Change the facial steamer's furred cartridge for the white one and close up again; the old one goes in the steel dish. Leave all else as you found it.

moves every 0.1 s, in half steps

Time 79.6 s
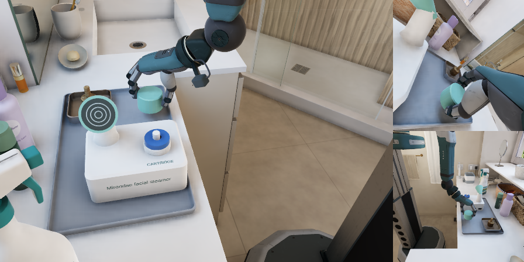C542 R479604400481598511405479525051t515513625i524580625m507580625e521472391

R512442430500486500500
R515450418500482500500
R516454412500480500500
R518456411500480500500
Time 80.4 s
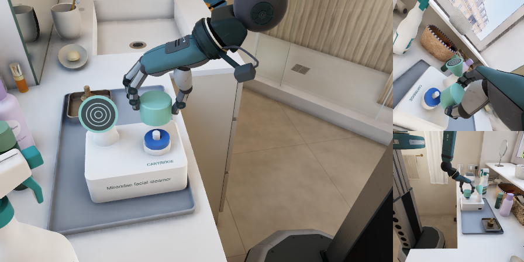C542 R486584364479598506402479497051t515513625i524579625m507580625e519451368

R509498446498488501500
R504520472498494501500
R502520489
hold
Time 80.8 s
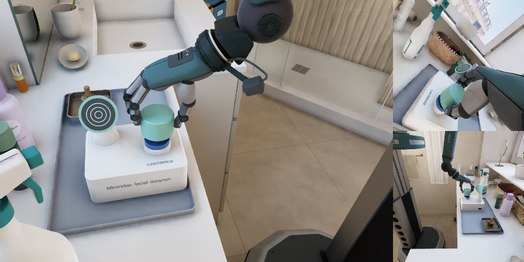C542 R487587359479598504402479493051t515513625i524579625m507580625e518453362

hold
hold
R496512498500498500500
R492522496
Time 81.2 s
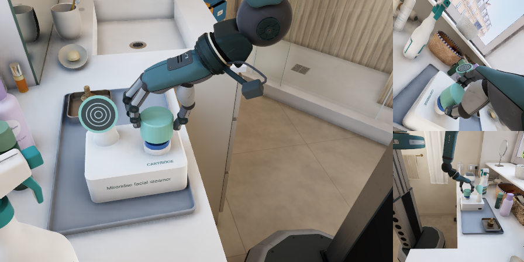C542 R487588358479598504403479493051t515513625i524579625m507580625e518454362

R493526498
R497526500
R501520502497504500500
R500512503492508499500
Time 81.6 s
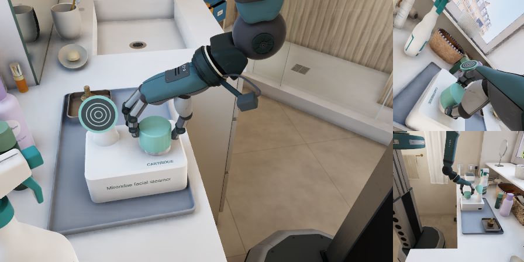C542 R486593358479598503402479495051t515513625i524580625m507580625e517459362

R500506503486514501500t500517497
R501504502480520500500
R501506502477522500500
R502506503477522503500
